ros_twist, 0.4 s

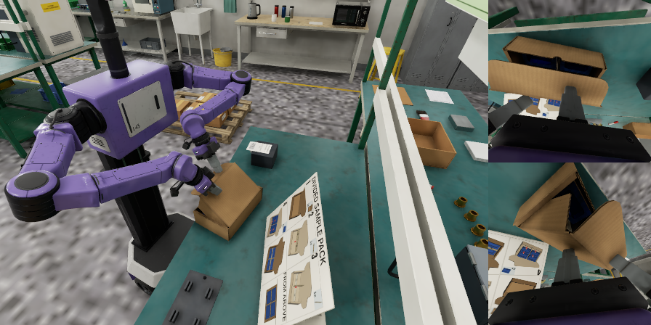R 466 -57 158, 28 50 -82, -87 49 0, 0. L 406 42 161, 49 -4 -87, 8 100 0, 0. Base. Camera 861 -582 820, -37 68 -63, 88 47 0

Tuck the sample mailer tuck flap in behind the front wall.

right_twist: {linear: {x: -0.003, y: 0.000, z: -0.003}, angular: {x: 0.00, y: 0.00, z: 0.00}}
right_gripper: {position: 0.000}
left_twist: {linear: {x: -0.021, y: 0.000, z: -0.039}, angular: {x: 0.00, y: 0.00, z: 0.00}}
left_gripper: {position: 0.000}
cmd_vel: {linear: {x: 0.000, y: 0.000}, angular: {z: 0.000}}
